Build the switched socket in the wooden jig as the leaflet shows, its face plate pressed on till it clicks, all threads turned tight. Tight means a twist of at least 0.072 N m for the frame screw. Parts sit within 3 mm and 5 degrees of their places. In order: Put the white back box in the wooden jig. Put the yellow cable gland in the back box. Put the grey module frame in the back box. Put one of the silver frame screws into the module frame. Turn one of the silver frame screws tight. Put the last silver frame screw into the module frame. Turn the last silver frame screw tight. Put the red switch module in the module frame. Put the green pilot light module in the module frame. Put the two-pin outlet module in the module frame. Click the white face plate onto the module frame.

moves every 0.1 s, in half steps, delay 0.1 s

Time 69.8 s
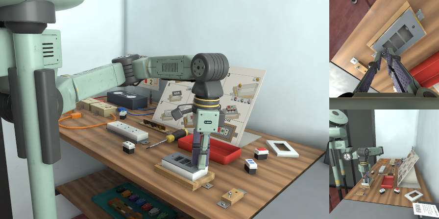C516 R527582422500600500496500600017e469534490

R500500500500500500505
R503484497500496500500
R506464491500490500500
R518458476500470500500
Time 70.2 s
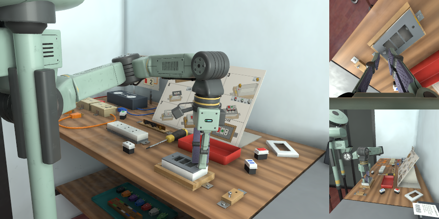C516 R527580422500600500494500600022e469533490

R535470457500446500500
R544486445500432500500
R547496441500426500500
R544506445500428498500
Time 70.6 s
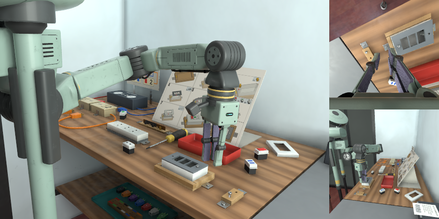C516 R534574412499600500455500589022e477526483

R542514444500430498500
R533522456500444498500
R521528474500466500500
R511524490498482500500
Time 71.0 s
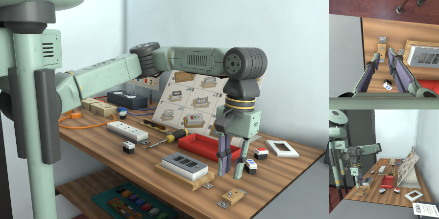C516 R542578402499600501421499561022e486523473

hold
R500502500
hold
hold
hold
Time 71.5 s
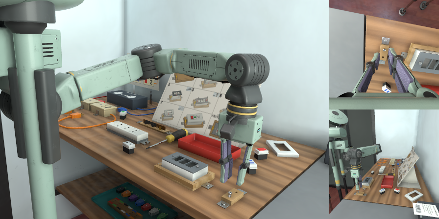C516 R543580401500600500418500557022e488524472

hold
R498516500
R498534500502500499500
R498538500
R500528500
